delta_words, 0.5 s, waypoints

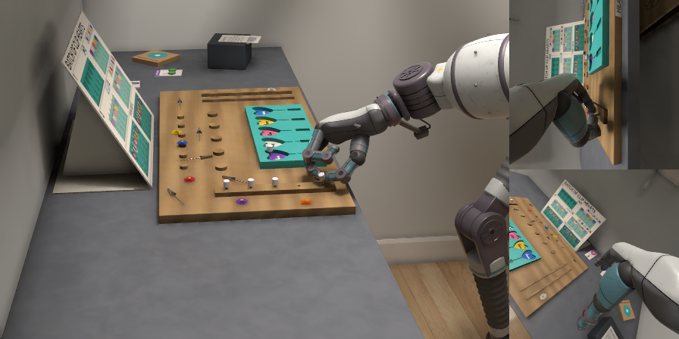R -13 413 2168, 0 100 0, -88 0 -47, 119, tips 21 -14 152, 30 130 154, 6 130 155. L 121 654 1469, -45 67 -59, 82 6 -57, 0, tips 24 -43 134, 27 -68 136, 9 -55 85. Camera 696, 0 40 92, 100 0 0

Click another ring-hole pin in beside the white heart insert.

R right 0 L left 1 up 1 near 1t502497499i500503498m500500499
